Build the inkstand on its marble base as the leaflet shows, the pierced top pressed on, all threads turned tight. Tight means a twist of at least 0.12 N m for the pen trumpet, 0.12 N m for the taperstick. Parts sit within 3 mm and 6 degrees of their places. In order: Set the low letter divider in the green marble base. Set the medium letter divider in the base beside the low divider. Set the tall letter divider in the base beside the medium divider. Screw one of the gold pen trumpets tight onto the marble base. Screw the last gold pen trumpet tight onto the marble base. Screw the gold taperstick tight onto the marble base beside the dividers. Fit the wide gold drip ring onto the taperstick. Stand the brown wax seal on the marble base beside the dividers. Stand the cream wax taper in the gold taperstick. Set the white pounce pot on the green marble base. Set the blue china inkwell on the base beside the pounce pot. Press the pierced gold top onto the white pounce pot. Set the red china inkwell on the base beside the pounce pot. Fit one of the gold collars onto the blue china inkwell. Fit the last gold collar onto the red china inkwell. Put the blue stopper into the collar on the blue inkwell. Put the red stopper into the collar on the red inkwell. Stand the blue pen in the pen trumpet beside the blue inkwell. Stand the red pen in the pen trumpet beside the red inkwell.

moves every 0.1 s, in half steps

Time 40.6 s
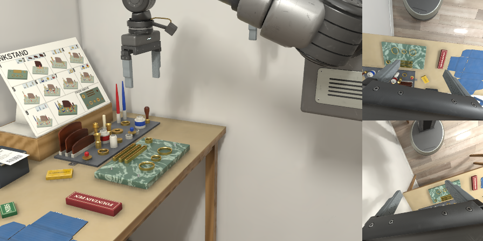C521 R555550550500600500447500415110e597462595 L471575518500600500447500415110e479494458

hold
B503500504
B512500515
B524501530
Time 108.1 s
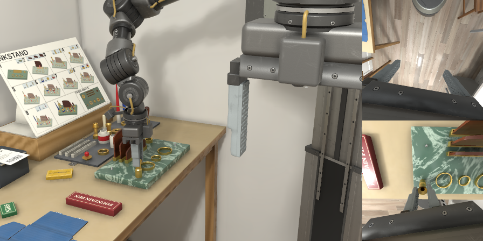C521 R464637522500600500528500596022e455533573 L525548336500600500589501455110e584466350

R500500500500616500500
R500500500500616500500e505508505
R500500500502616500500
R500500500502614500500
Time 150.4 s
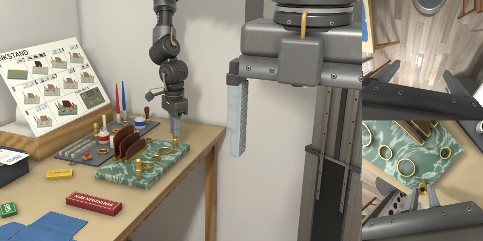C521 R491637579500600500464500593023e485517618 L525548337500600500589500455110e584466349

R504500501500618500500
R504500501500618500500
R504500499500616500500
R502500498500616498500e494496499
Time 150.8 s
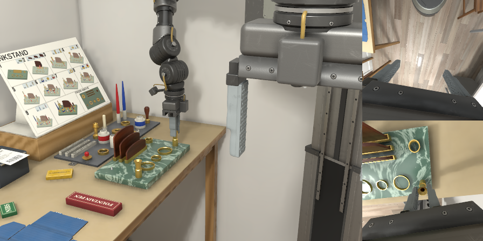C521 R491637579500600500541500591023e485517619 L525548336500600500589500455110e584466349

R502500498500616498500
R502500498500616500500
R502500498500616500500
R502500498500616500500
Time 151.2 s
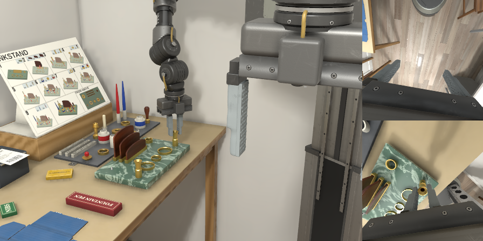C521 R491637579500600500589500545023e484517618 L525548337500600500589500455110e584466349

R502500498498616500500
R502500498498616500500
R502500498500616500500
R502500498500616498500
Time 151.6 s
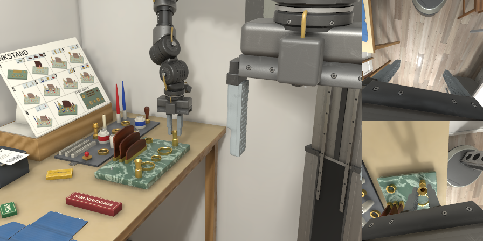C521 R491637579500600500592500460023e484517618 L525548337500600500589500455110e584466349

R502500498500616500500
R502500498500616500500
R502500498500610500500
R502500498500594500500
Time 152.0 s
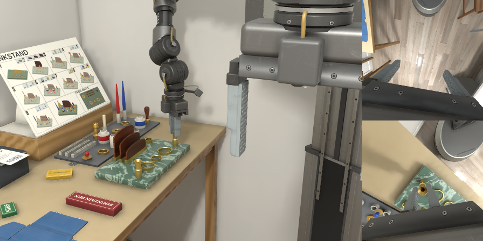C521 R491637579500600500538500407022e484517618 L525548337500600500589500455110e584466349

R502498498498574500500
R502498498498556500500
R500498498500538500500
R498498500500522500500
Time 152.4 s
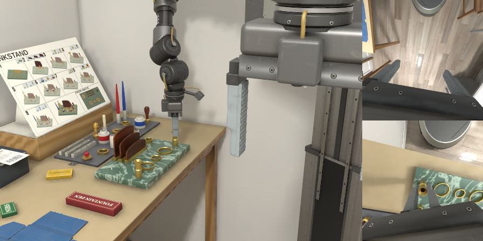C521 R491637579500600500500500400023e485517618 L525548337500600500589500455110e584466349

hold
hold
hold
hold
R500498500500502500510
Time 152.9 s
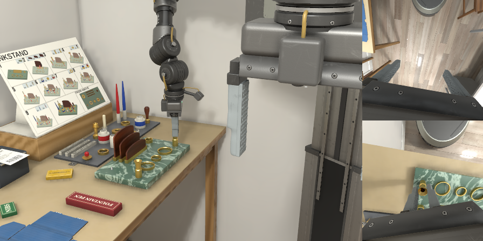C521 R491637579500600500496500400023e485517618 L525548337500600500589501455110e584466349

hold
hold
R500500500
R500496500
R498482502
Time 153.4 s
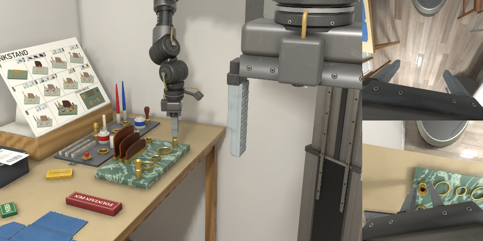C521 R491637579500600500495500400033e485516618 L525548337500600500589501455110e584466349

R487466506
R461454516
R432456527500498500500
R408474537
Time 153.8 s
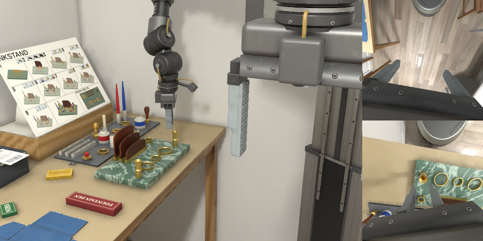C521 R484629582500600500495500400033e484508619 L525548336500600500589501455110e584466349

R397494541
R391504542
R389506542
R393506542
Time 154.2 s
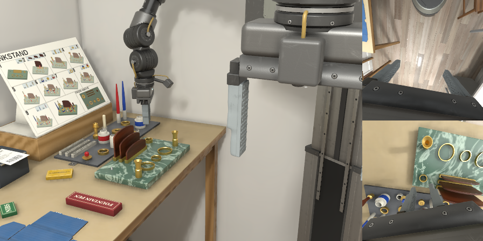C521 R466629589501600500496500400033e483507618 L525548337500600500589501455110e584466349

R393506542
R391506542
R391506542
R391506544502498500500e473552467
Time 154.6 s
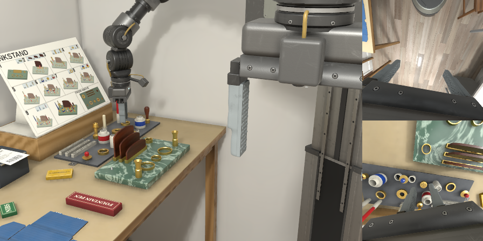C521 R445630597501600499496499400033e480515616 L525548336500600500589501455110e584466349

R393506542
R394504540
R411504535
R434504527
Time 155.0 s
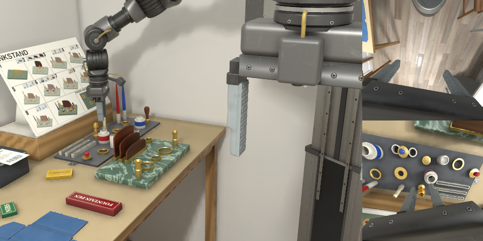C521 R422631606501600499497499400033e472527605 L525548337500600500589501455110e584466350

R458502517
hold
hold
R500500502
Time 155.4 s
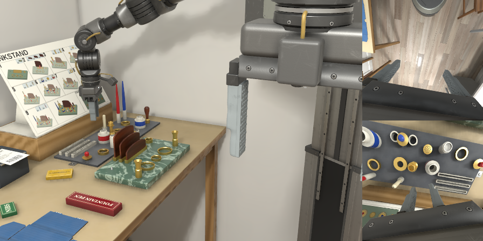C521 R417631608501600500497500400033e468531598 L525548336500600500589500455110e584466350

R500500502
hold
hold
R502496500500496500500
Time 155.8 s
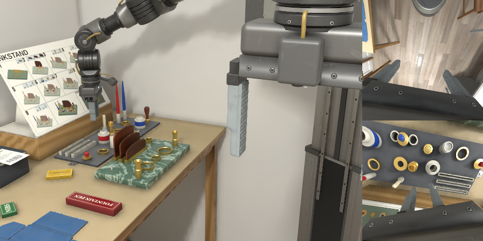C521 R417632608501600500497500400033e468531598 L525548337500600500589500455110e584466350

R508494501500490500500
R511492504500480502500
R514496502500470502500
R513498504500464500500
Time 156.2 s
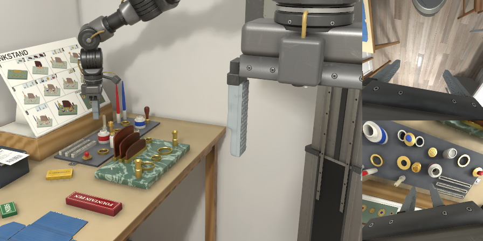C521 R419630608500600500512500401033e470528602 L525548337500600500589501455110e584466350

R514500502498462500500
R512500502498460500500
R513500504500460500500
R514500502500460500500
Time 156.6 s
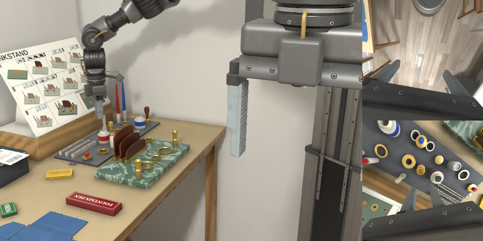C521 R421631609500600500538500408033e472526604 L525548336500600500589500455110e584466350

R513500504500460500500
R513500504500460500500
R514502502500460500500
R512502502500460500500
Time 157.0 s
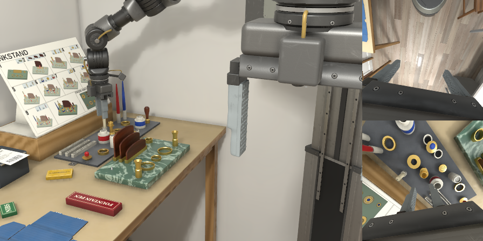C521 R424631609500600500562500421033e473525607 L525548337500600500589501455110e584466350

R514500502500458500500
R513500504500458500500
R513500504500460500500
R514502502500460500500
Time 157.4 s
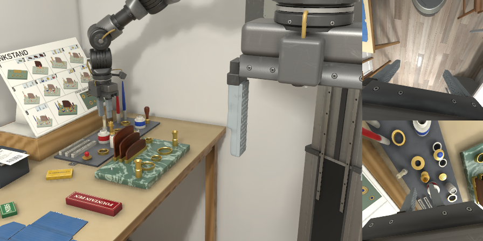C521 R426631610500600500581500442033e474523608 L525548337500600500589501455110e584466350

R512500502500460500500
R514500502500462500500
R514500502500464500500
R513502504500470500500
